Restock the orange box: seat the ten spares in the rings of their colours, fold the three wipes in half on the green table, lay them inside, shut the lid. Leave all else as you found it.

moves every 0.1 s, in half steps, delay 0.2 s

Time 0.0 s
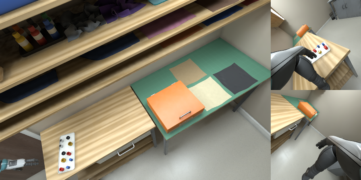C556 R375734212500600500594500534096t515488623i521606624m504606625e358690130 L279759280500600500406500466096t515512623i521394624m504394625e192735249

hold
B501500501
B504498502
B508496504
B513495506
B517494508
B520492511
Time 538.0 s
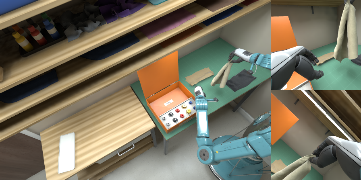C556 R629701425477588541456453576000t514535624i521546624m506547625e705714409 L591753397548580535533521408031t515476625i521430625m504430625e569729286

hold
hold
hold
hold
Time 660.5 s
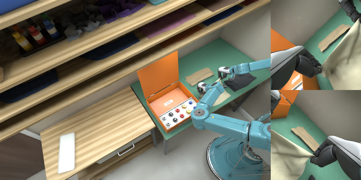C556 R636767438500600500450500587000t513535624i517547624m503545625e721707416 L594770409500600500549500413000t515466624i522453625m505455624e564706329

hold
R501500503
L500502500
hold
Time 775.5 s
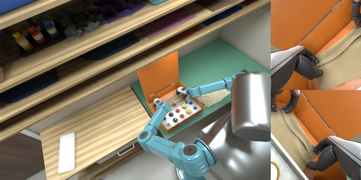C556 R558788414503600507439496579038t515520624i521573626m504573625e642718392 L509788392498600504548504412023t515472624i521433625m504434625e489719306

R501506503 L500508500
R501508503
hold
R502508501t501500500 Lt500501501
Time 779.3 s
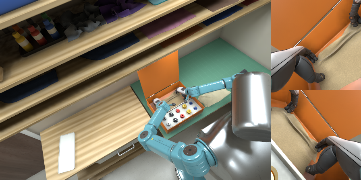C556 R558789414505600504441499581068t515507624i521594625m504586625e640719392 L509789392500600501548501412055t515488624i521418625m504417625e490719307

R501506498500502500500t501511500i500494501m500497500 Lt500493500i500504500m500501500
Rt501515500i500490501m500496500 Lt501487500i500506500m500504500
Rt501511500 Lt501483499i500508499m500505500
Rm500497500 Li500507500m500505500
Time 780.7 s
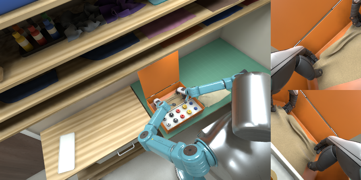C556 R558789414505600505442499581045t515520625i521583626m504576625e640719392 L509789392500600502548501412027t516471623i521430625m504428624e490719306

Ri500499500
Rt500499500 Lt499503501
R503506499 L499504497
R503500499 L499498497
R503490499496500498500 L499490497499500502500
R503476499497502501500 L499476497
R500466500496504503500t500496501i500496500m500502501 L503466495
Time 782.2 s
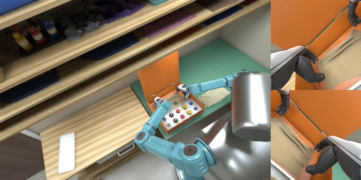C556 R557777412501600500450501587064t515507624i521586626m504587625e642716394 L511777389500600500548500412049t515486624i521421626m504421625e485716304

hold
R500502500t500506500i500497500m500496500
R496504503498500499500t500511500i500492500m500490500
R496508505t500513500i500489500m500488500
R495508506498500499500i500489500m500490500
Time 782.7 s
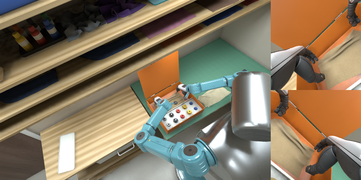C556 R557777412500600500450500587062t515508624i521586626m504586625e642716393 L511777388500600500548500412050t515486624i521421626m504421625e485716304

R495510506498500499500t500502500i500498500m500499500
R493508505496500498500i500498500m500498500
R495508506i500498500
R494508508498502499500t500504499i500494499m500497499
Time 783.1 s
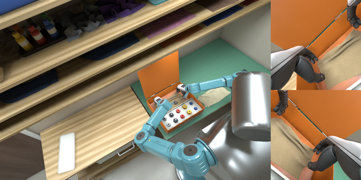C556 R556779413501600498450502587040t515520624i521575626m504575625e640717393 L511777388500600500548500412050t515486624i521421626m504421625e485716304

R495510506t500501500i500498500m500498500e490496502
R493510505498500499500t500502500i500498500m500499500
R495508506t500499500i500501500
R496508507t500501500
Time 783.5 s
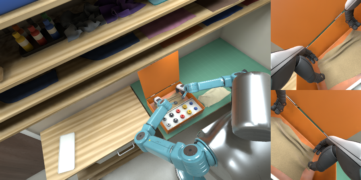C556 R555780415502600497451504587035t515521624i521571625m504572625e639716393 L511777388500600500548500412050t515486624i521421626m504421625e485716304

R496508507
R495508506
R495508506
R495510506
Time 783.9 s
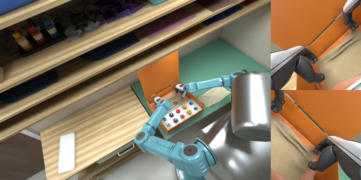C556 R554782416502600496451505587035t515521624i521572625m504572625e637716393 L511777388500600500548500412050t515486624i521421626m504421625e485716304

R495510506
R496510505
R498510504
R498512504
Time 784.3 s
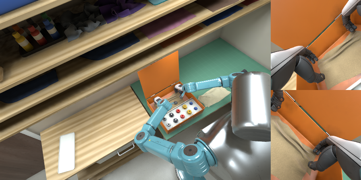C556 R553784417502600496451505587035t515522624i521572625m504572625e635717393 L511777388500600500548500412050t515486624i521421626m504421625e485716304

R498512504
R497512501
R500510500
R500506500
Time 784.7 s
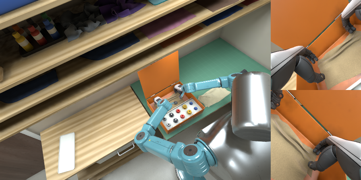C556 R552787418502600496451505587035t515522624i521572625m504572625e634718392 L511777388500600500548500412050t515486624i521421626m504421625e485716304

hold
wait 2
R500502500
R500504500
R500504500
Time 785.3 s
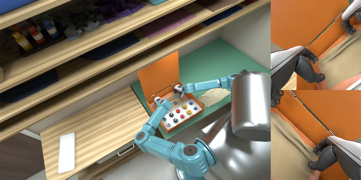C556 R552788418502600496451504587035t515522624i521572625m504572625e634718391 L511777388500600500548500412050t515486624i521421626m504421625e485716304

R500504500
R500504500
R500504500
R500504500
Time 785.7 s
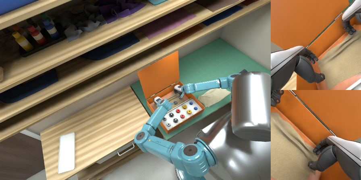C556 R552789418502600496451504587035t515522624i521572625m504572625e634718391 L511777388500600500548500412050t515486624i521421626m504421625e485716304

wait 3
Ri500501500
Rm500501501
hold
R502504501i500501501
R503504499498500499500t500502500i500498500m500498500 L500500500
Rt500508500i500492500m500495500
R504504497t500510500i500495500
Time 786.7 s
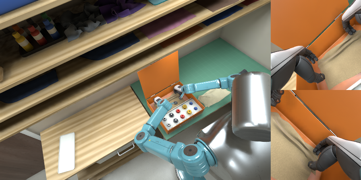C556 R552789418502600496451504587035t515522624i521571625m504571625e634719391 L511777388500600500548500412050t515486624i521421626m504421625e485716304

R503504495t500503500i500495500m500496500
R504504493t500503500i500495500m500496500
R505504494498500499500t500500501i500498500m500498500
R505504494t500504499i500498499
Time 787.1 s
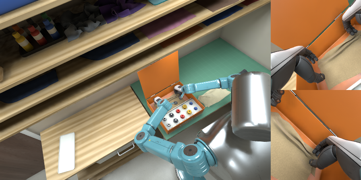C556 R552789418502600496451504587021t515529624i521565625m504565625e634719391 L511777388500600500548500412050t515486624i521421626m504421625e485716304

R504504493t501510497i500494498m500498499
R503504495t501513496i500492498m500496499
R502504496498500499500
hold
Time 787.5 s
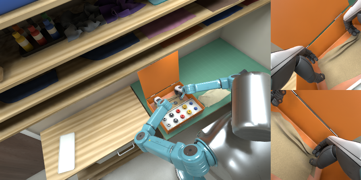C556 R553789416502600495451505587010t516536623i521560624m504562624e635719391 L511777388500600500548500412050t515486624i521421626m504421625e485716304

Ri500498499m500499500
Rt500502500i500498500
Rt500500501i500499500m500500501
Rt500503500i499497500m500499501
R501500498t500505499i499496499m500498500
hold
Rt501506498i500495498m500498499
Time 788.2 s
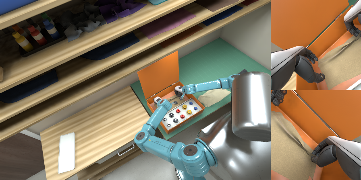C556 R553789416503600495451506587001t516541622i521556624m504558624e635719391 L511777388500600500548500412050t515486624i521421626m504421625e485716304

hold
R501500498m500498500
hold
hold
Ri500494498
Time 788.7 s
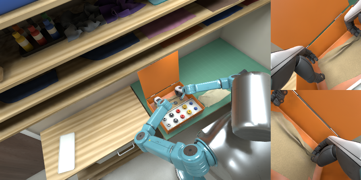C556 R553789416503600495451506587000t516541622i521556624m504556624e635719391 L511777388500600500548500412050t515486624i521421626m504421625e485716304

hold
R501494498
R501486498502500501500
R500476496504500502500
R501470494505500503500
R501468494
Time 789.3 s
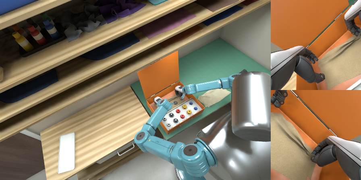C556 R553787415502600496451505587000t516541622i521556624m504556624e636719391 L511777388500600500548500412050t515486624i521421626m504421625e485716304

R501470494504500502500
R499474493504500502500
R500478496
R499482497502500501500
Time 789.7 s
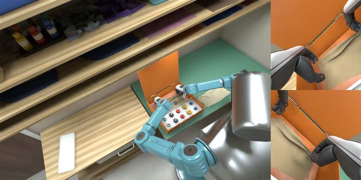C556 R554781414501600499451502587000t516541622i521556624m504556624e638718392 L511777388500600500548500412050t515486624i521421626m504421625e485716304

R501488498
R501494498
hold
hold
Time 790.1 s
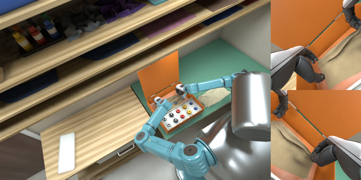C556 R554777413500600500451500587000t516541622i521556624m504556624e639717393 L511777388500600500548500412050t515486624i521421626m504421625e485716304

hold
R498504504502500501500
R496508507504500502500
R496514509505500503500
R494516513505500503500
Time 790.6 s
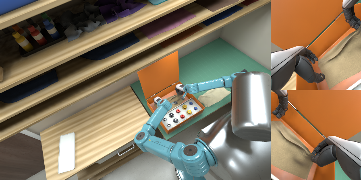C556 R553778414500600501451499587000t516541622i521556624m504556624e638717393 L511777388500600500548500412050t515486624i521421626m504421625e485716304

R494518513505498503500
R495520511505498503500
R493522510507500504500e494504495
R496522509
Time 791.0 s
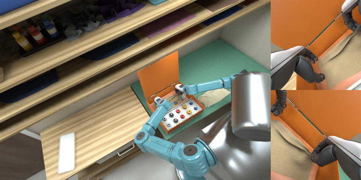C556 R552781416498600504450495586000t516541622i521556624m504556624e638718392 L511777388500600500548500412050t515486624i521421626m504421625e485716304

R496520507505500503500
R497518505
R497512505503500504500
R498508504
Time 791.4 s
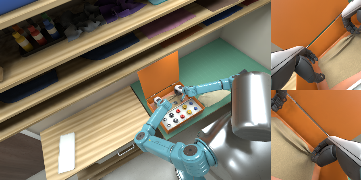C556 R551786418496600508450491586000t516541622i521556624m504556624e636720390 L511777388500600500548500412050t515486624i521421626m504421625e485716304

hold
R500502500
hold
hold
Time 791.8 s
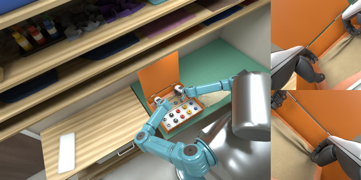C556 R551787419495599509451489586000t516541622i521556624m504556624e636721390 L511777388500600500548500412050t515486624i521421626m504421625e485716304

R500498500t500505499i499496499
Rt500498500i500501500m500504500
R502498501t499489502i500507501m500508501
Rt499487502i500509501m500509501
Ri500508501
hold
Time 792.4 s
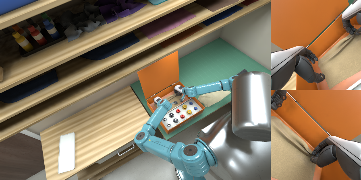C556 R551787419495599509450489586014t515533624i521562625m504563625e636721390 L511777388500600500548500412050t515486624i521421626m504421625e485716304

hold
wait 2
R500498500
R500494500
R499486502
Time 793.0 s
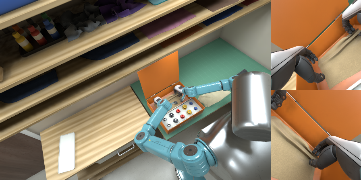C556 R551787419495599509451490586022t515528624i521566625m504566625e636721390 L511777388500600500548500412050t515486624i521421626m504421625e485716304

R499478502
R497472501
R501470498499502497500
R502470496495502496500
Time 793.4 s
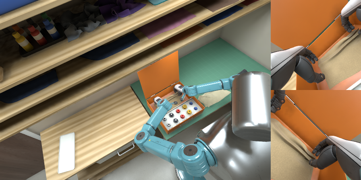C556 R551784419495599509451490586022t515528624i521566625m504566625e637720390 L511777388500600500548500412050t515486624i521421626m504421625e485716304

R505472494495500497500
R507474490495500497500
R507478490495500497500
R507482490
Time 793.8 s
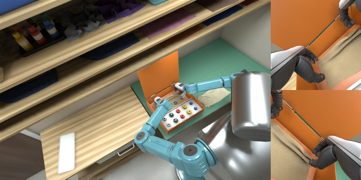C556 R552777418497600507451493587022t515528624i521566625m504566625e638718392 L511777388500600500548500412050t515486624i521421626m504421625e485716304

R506486492496500498500
R505490494e503490508
hold
hold
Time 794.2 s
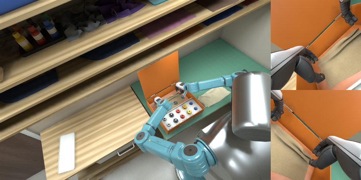C556 R553774416498600504451496587022t515528624i521566625m504566625e639716393 L511777388500600500548500412050t515486624i521421626m504421625e485716304

R500500500
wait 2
R504482497498500499500t500495500i500505500m500505500 L501482498t500494500i500505500m500505500
R508462493496500498500t500494500i500506500 L505460494498498499500e487482503
R515440483495498497500 L512436486i500506500m500505500e483474503
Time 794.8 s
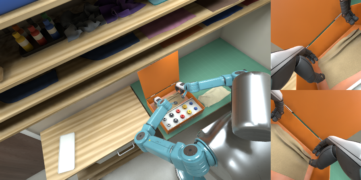C556 R553773416498600503451496587023t515528624i521566625m504566625e639715394 L511777388500600500548500412049t515486624i521421626m504421625e485716304

R523432471495498497500m500502500 L518422478500496500500t500496500i500504500m500504500e480474499
R532432458495500497500 L524420465498498499500m500501500e480476495
R537442447 L528428456t500500501m500502500e482480491
R537458447499500497500 L529446450t500499500i500502500e487486489
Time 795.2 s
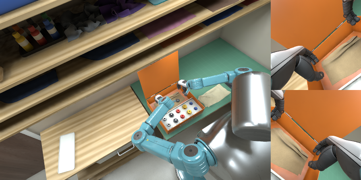C556 R558759410500600499450500587034t515523624i521572625m504571625e644710398 L514761383500600500550500413036t515479624i521428626m504428625e481710304

R535474451499500497500 L529468450498500499500i500500499m500501500
R527488460 L525484459
R519494471 L519492469i500499500
R510498485
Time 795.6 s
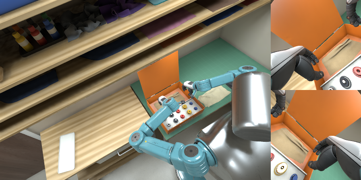C556 R565753400501600499450501587034t515523624i521572625m504572625e647709398 L519753374500600499549499413034t515478624i521429625m504429625e479709302

L504500495
hold
hold
R500500500 B500497500
B500490500
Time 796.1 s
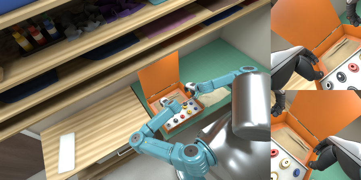C556 R567752397501600499450502587034t515523624i521572625m504572625e649710397 L521752372501600499549498413034t515478624i521428625m504429625e479709301

B500479500
B500468500
B501458501
B501450501
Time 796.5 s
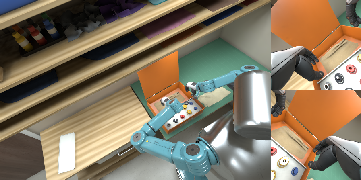C556 R570752399501600499450502587034t515523624i521572625m504572625e653710400 L525752373501600499549498413034t515478624i521428625m504429625e483709303

B501444500
B500439500
B500436501
B501434501
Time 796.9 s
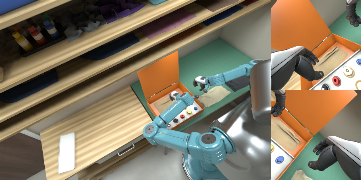C556 R591752412501600499450502587034t515523624i521572625m504572625e677710414 L546752386501600499550498413034t515478624i521428625m504429625e507709317

B501435501
B501438501
B500443500
B500449500
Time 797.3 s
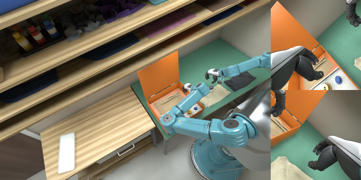C556 R616752426501600499450502587034t515523624i521572625m504572625e701710428 L571752400501600498550498413034t515478624i521428625m504429625e532709331

B501456500
B501465501
B500475501
B500486500
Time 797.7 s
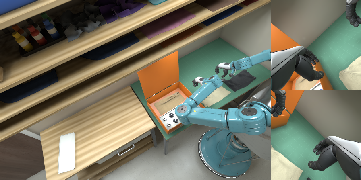C556 R634752436501600499450502587034t515523624i521572625m504572625e716710436 L589752410500600498550498413034t515478624i521428625m504429625e546709339

hold
hold
R497516496 L498518499 B500500500
R500536496 L504536497
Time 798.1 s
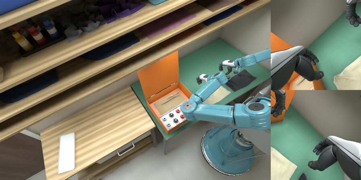C556 R640752440501600499450502587034t515523624i521572625m504572625e722710440 L595752414500600498550498413034t515478624i521428625m504429625e552709343

R503560495 L508558497
R502574492 L506574496
R498580490 L503582495
R500582491e501528480 L503580495e513526486
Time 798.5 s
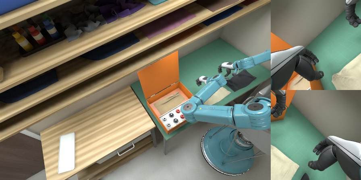C556 R640761439501600499450502587034t515523624i521572625m504572625e723715437 L595761413501600498550498413034t515478624i521428625m504429625e555714341

R501574494e500522482 L504572495e512520490
R501562494e499520484 L504562497
R500546496e497516487 L504546497501502498500
R499532497 L501532498
